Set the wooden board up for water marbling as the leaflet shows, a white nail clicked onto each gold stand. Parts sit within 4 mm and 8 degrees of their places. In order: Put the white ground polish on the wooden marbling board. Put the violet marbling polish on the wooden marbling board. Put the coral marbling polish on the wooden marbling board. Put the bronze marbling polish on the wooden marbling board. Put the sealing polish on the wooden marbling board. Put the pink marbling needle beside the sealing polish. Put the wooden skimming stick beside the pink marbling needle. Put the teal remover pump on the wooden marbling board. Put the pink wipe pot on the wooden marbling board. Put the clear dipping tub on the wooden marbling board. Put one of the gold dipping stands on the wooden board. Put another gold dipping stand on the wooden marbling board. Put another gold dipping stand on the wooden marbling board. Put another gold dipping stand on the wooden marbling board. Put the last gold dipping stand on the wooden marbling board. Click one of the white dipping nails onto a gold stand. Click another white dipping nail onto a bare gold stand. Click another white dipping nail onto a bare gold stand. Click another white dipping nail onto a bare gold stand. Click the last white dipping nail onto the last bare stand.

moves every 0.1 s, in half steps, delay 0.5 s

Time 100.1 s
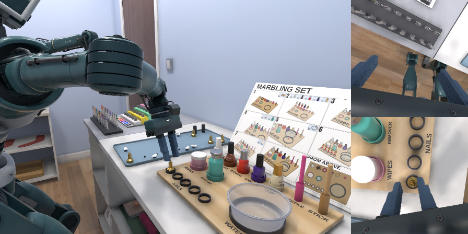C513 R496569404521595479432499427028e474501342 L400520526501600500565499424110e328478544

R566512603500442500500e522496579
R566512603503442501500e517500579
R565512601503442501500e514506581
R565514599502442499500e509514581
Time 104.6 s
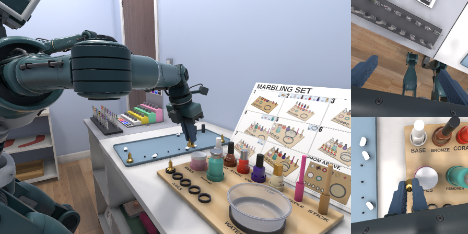C513 R510561413522595520566500424011e470501337 L400520526501600500565499424110e328478544

R497514495e497502499
Re500500500
R500500500
hold
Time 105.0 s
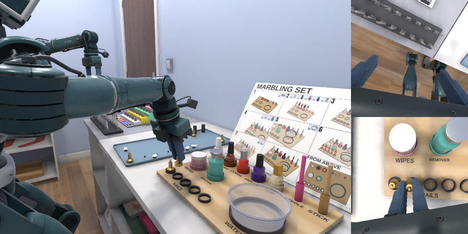C513 R501569395521596520570500428011e451510320 L400520526501600500565499424110e328478544

R500508500
R499516503501500502500
R499522503
R499522503
hold
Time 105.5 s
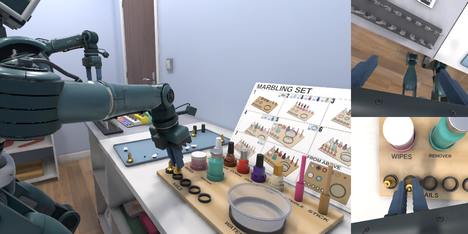C513 R500572394521596520570500428011e450510319 L400520526501600500565499424110e328478544

R500504500
hold
hold
R500504500500500500517
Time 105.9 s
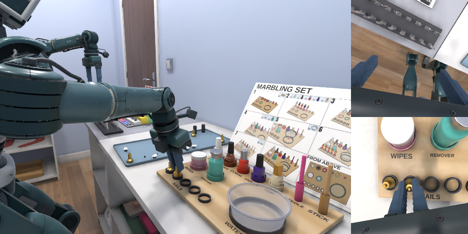C513 R500575394520596521569501428011e450510320 L400520526501600500565499424110e328478544

hold
hold
hold
R501482502
R501454506
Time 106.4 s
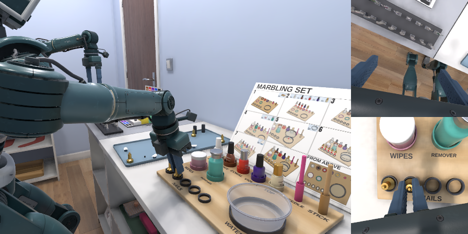C513 R500576394520596521570501428011e451510320 L400520526501600500565499424110e328478544

R506438528
R515442562
R524458596500498500500
R527478617
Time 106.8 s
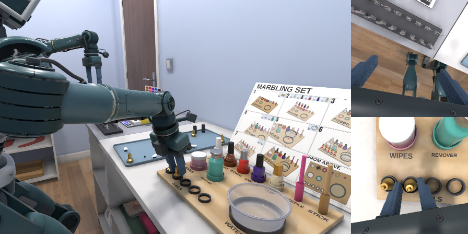C513 R500577394520596521570501428028e451510320 L400520526501600500565499424110e328478544

R527494626e590454604
R529504630502498499500
R530506627502498499500
R528508628
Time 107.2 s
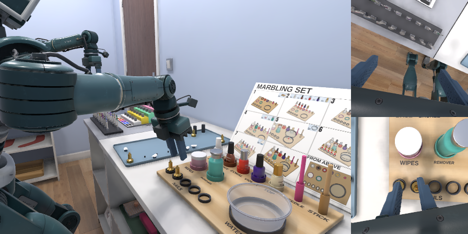C513 R502566401520596521570501428028e456508323 L400520526501600500565499424110e328478544

R529508630500498500500
R530510629
R529510630502498499500e520496635
R530510627502498499500
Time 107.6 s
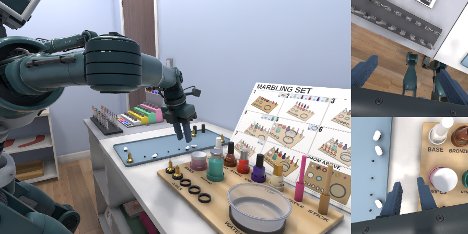C513 R508563427520596521570500429028e475499345 L400520526501600500565499424110e328478544

R530510624
R530512624
R525514607502498499500
R520518580
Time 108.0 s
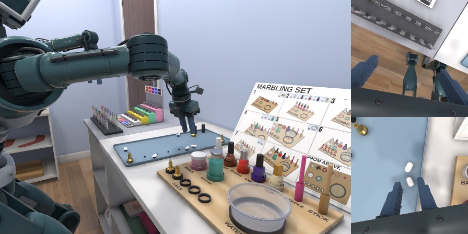C513 R514565455520596520571500430028e485496373 L400520526501600500565499424110e328478544

R515518544
R509508516
hold
hold
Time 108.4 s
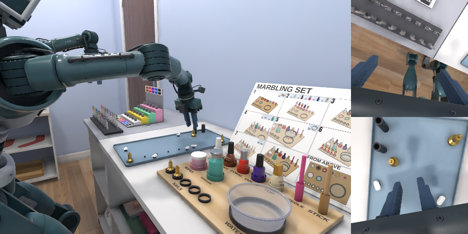C513 R521568482520596521572500430028e485499401 L400520526501600500565499424110e328478544

hold
hold
hold
R502500499
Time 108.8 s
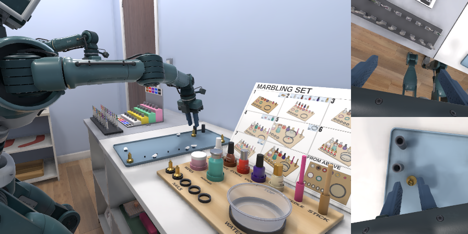C513 R523570494520596522573500431028e480503415 L400520526501600500565499424110e328478544

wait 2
R500502500
hold
R500504500
R501518502
R501534502
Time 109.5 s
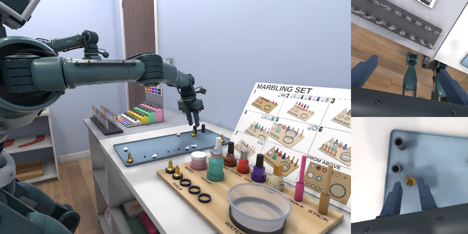C513 R524570494521595522573500431028e481503415 L400520526501600500565499424110e328478544

R501540502
R500534500
R500520500
R500506500
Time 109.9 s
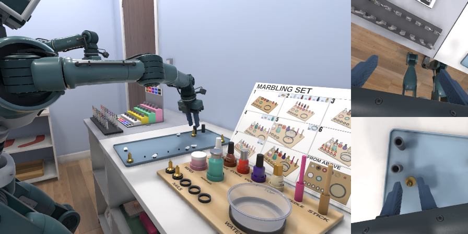C513 R524571494521595522573500431028e481503415 L400520526501600500565499424110e328478544

hold
hold
R502500499498500501472
hold
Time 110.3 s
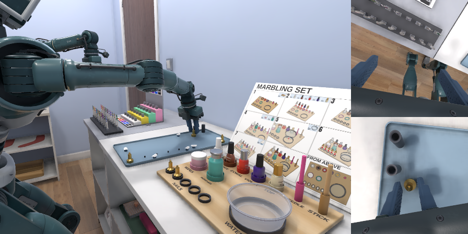C513 R524579494520595522573500431028e480508416 L400520526501600500565499424110e328478544

R498500501500500500500
hold
hold
hold
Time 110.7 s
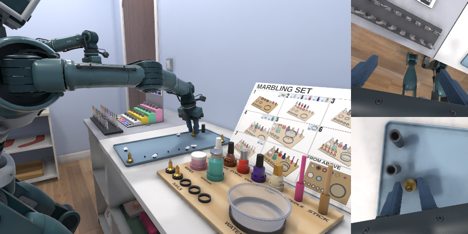C513 R524579494521595522573500431028e480508416 L400520526501600500565499424110e328478544

R502496499
R501476493
R497454481
R492446447
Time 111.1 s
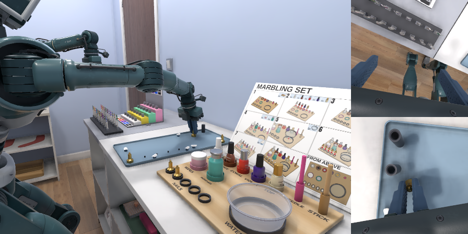C513 R524579494520596521573500431011e480508417 L400520526501600500565499424110e328478544

R487454412
R482466387500502500500
R480478374
R479484373e502478368
R480486374e490484371
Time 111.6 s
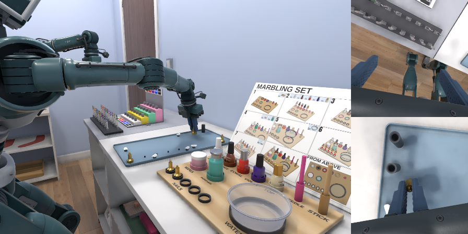C513 R523574492521595521573500431011e481505414 L400520526501600500565499424110e328478544

R479488373498502501500e479494373
R480488370e470502376
R481486372
R481488372498502501500
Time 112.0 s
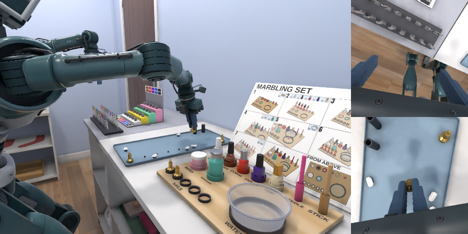C513 R520566470521595522572500431011e486497388 L400520526501600500565499424110e328478544

R479488373
R479490373
R479496368498502501500
R479506368
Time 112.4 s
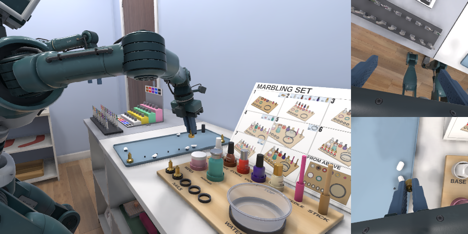C513 R515563443521595521571500430011e482495360 L400520526501600500565499424110e328478544

R481524376
R484540390499502503500e415542443
R489552424e440530464
R494554460e468516483
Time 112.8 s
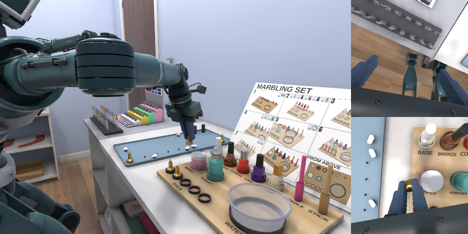C513 R511560416521595521571500429011e469502336 L400520526501600500565499424110e328478544

R498538483e487506493
Re496498497
hold
hold
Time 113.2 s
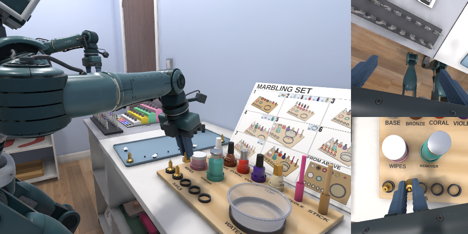C513 R507565390520596521570501428011e449511319 L400520526501600500565499424110e328478544

hold
hold
hold
R498500501
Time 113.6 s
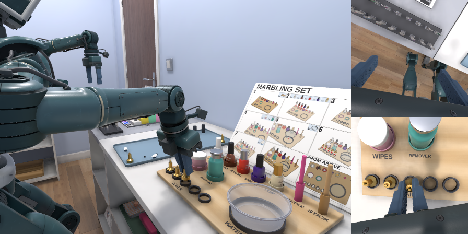C513 R506572385520596521570501428011e445513317 L400520526501600500565499424110e328478544

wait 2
R500500500
hold
R501504502
R501510502
R501518502
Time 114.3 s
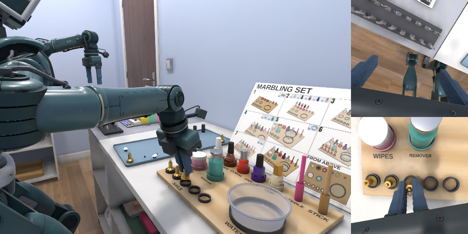C513 R505572385520596521570501428011e445513317 L400520526501600500565499424110e328478544

R500522500
R500518500
R500510500
R500502500
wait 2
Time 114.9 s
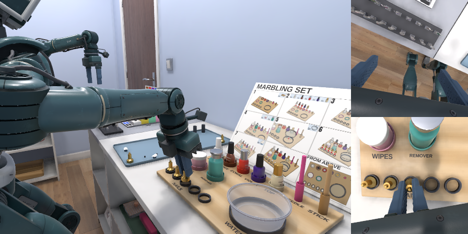C513 R505574386520596521570501428011e446512317 L400520526501600500565499424110e328478544

R500502500500500500517
hold
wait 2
R502484504
R504458507
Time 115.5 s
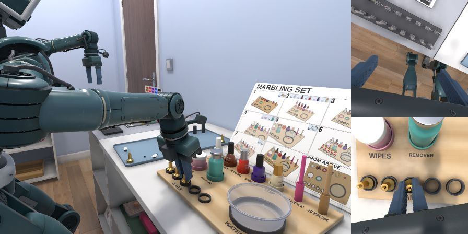C513 R505576385520596521570501428011e446512317 L400520526501600500565499424110e328478544

R514440526500502500500
R532440560501504497500
R548454590503506496500
R559466609504508495500
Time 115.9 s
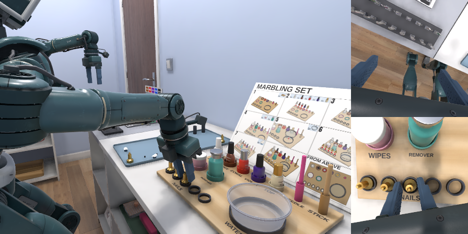C513 R505577385520596521569501428028e446512317 L400520526501600500565499424110e328478544

R561474615504508495500
R562478616504508495500e581454595
R561480615504508495500e570452601
R562478616505510493500
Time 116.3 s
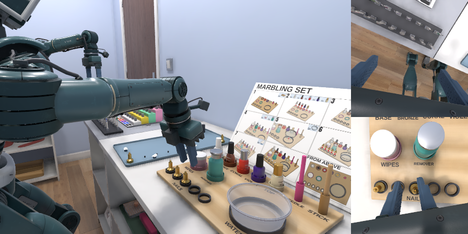C513 R509566392521595521569501427028e452510320 L400520526501600500565499424110e328478544

R561482615503510494500
R561486615504508495500
R562492616504508495500
R562502616503508494500
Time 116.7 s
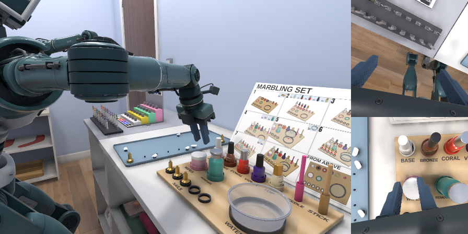C513 R522560416525594522564501423028e471501339 L400520526501600500565499424110e328478544

R560518613503508494500
R558538605504508495500
R548556581504506495500
R531570549503504496500
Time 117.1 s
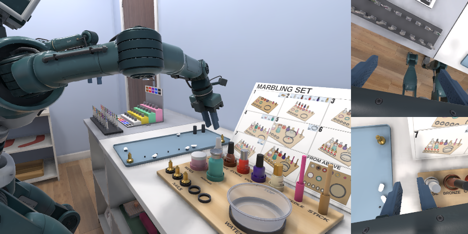C513 R536556441530593522559500419028e483494363 L400520526501600500565499424110e328478544

R518558520
R507530505
R504506498
hold
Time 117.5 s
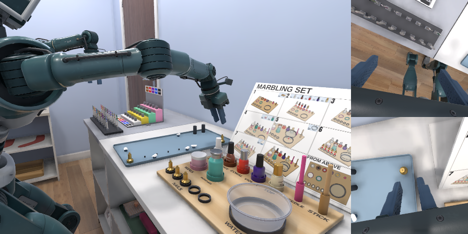C513 R548559465535591523554500416028e486498392 L400520526501600500565499424110e328478544

hold
hold
hold
hold
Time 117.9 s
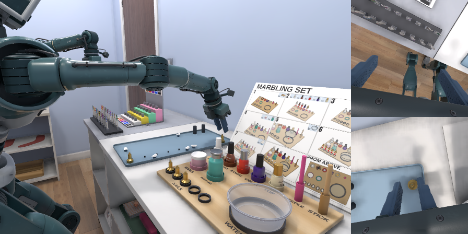C513 R553570472536590523553501415028e484505404 L400520526501600500565499424110e328478544

R502500499
hold
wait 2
R499518498
R499536498
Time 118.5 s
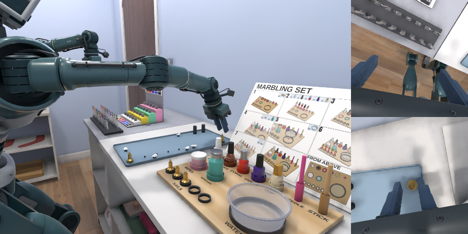C513 R553570472537590523553500415028e484505403 L400520526501600500565499424110e328478544

R500542500
R501534502
R500518500
hold
hold
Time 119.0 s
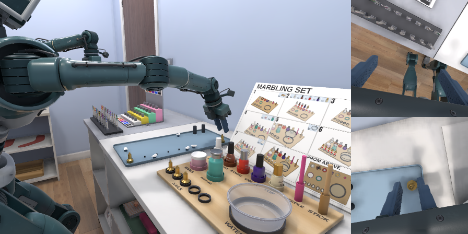C513 R553571472537590523553500415028e484506403 L400520526501600500565499424110e328478544

R500500500
R500502500500502500472
hold
hold
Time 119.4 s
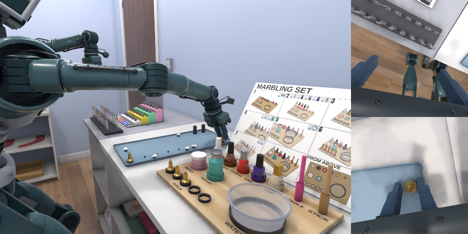C513 R553578472537590523553500415028e484510405 L400520526501600500565499424110e328478544

hold
hold
hold
R500496500
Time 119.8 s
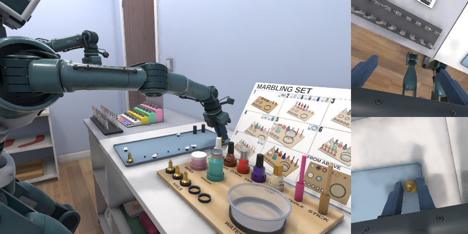C513 R553578471537590523552500415020e484510405 L400520526501600500565499424110e328478544

R499476498
R497452490
R487430468499502498500e512444446 Le500500500
R477424444500504500500
R466430420500506500500
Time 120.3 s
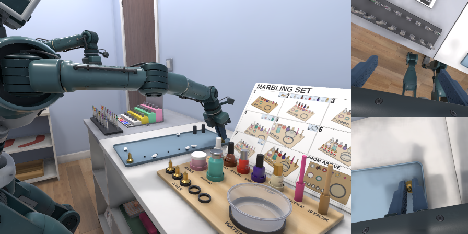C513 R553578471537590523552500415011e484510405 L400520526501600500565499424110e328478544

R460442404500508500500
R455456395498510501500
R455466390499510503500
R454472389499510503500
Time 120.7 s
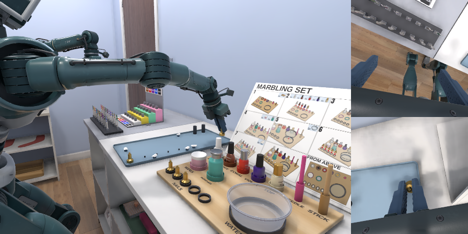C513 R551567467538590522551500414011e485503399 L400520526501600500565499424110e328478544

R454478389498510501500e463502388
R454480389498510501500e456514392
R453482387500510500500e448528394
R452486385500512500500
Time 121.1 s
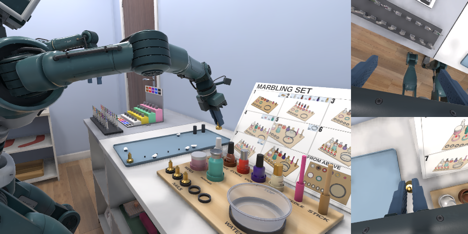C513 R542556447539590520546500411011e485493374 L400520526501600500565499424110e328478544

R452492385498512501500
R452500385499510503500
R453508387499510503500e416566425
R455526386498510501500
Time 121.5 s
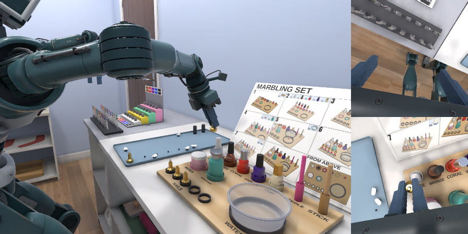C513 R532551423540590517539500408011e477494350 L400520526501600500565499424110e328478544

R459544397498510501500
R465566414498508501500
R473580437498506501500e429536470
R485578463e458524486
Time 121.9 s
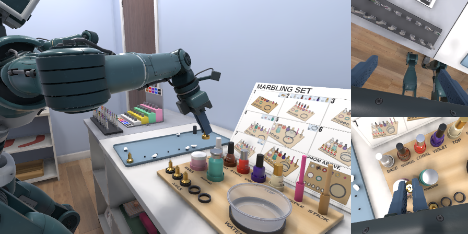C513 R521550399540590515532501405011e463504329 L400520526501600500565499424110e328478544

R494562485500502500500
R497536495
R499512498
hold
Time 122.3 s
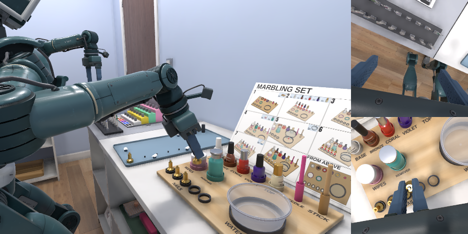C513 R513561379541590512526501403011e443517316 L400520526501600500565499424110e328478544

hold
hold
hold
hold
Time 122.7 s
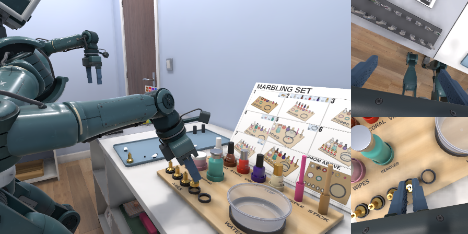C513 R511572376541591511525501403011e437520314 L400520526501600500565499424110e328478544

hold
R501506502
R502514504
R501522502
R501522502
R498514501
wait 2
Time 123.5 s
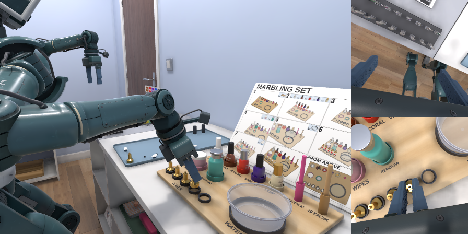C513 R511573376541591511525501403011e438519314 L400520526501600500565499424110e328478544

hold
R500500500500500500517
hold
hold
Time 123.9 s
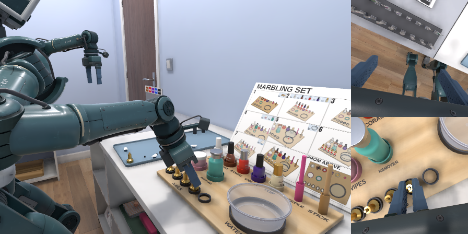C513 R511576376541591511525501403011e438519315 L400520526501600500565499424110e328478544

hold
R500494500
R498472501500496500500
R492450506498490501500e495506498
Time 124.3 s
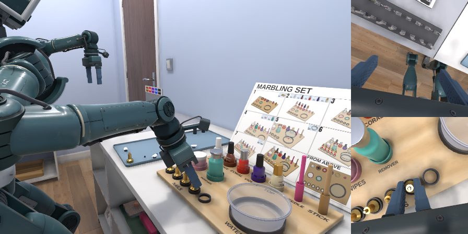C513 R511576376541591511525501403020e438519315 L400520526501600500565499424110e328478544

R477444524499466503500e493506499
R460454544497442504500e495502498
R448470555497426504500e500498500
R443484562497418504500e508496502
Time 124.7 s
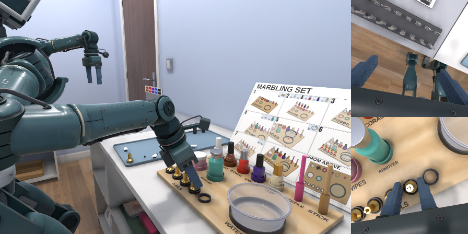C513 R511575376541591511525501403028e438519315 L400520526501600500565499424110e328478544

R442496561497416504500e517490507
R441500559496416502500e523488508
R440506557495416503500e534486513
R440506557495416503500
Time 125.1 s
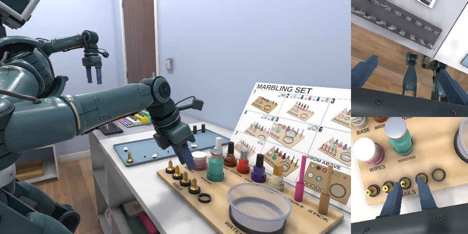C513 R505564383534591522553500415028e437520314 L400520526501600500565499424110e328478544

R439508555496416500500
R441508554496416500500
R440510553496418500500
R442510552497418499500
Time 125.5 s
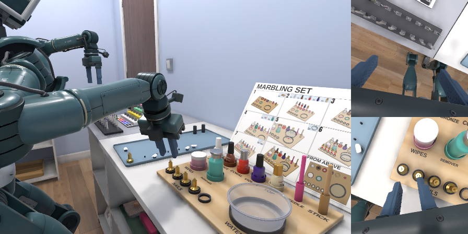C513 R492563396514593535592500462028e440518315 L400520526501600500565499424110e328478544

R442508552497416499500
R443506551496416497500
R445508550496418497500e569456579
R447510549498420496500e566454585
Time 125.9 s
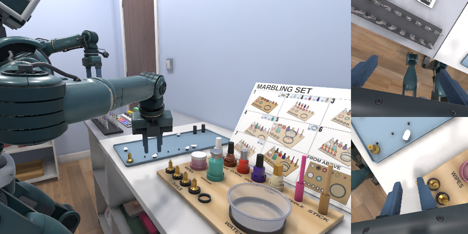C513 R479565408492594533597500523028e451512320 L400520526501600500565499424110e328478544

R456514541499432498500
R462518531500446500500
R480512518500470500500
R494504506
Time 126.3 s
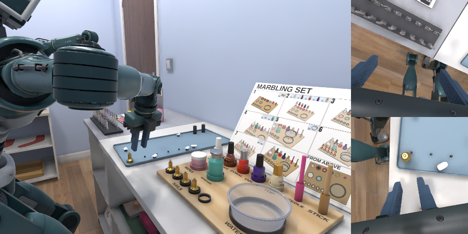C513 R467567418476595520566500575028e465504332 L400520526501600500565499424110e328478544

hold
hold
R501520502500500500500
R499538503
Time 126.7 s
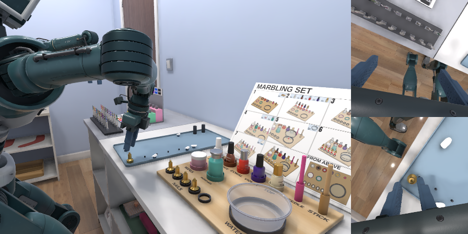C513 R458570426471595507525500597028e477497349 L400520526501600500565499424110e328478544

R499542503
R501536502e505518504
R500520500
R500506500
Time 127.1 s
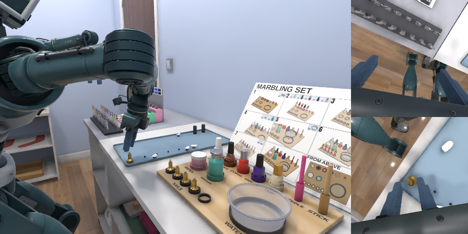C513 R458570427471595507524500597028e478496351 L400520526501600500565499424110e328478544

hold
hold
R500500500500500500472
hold
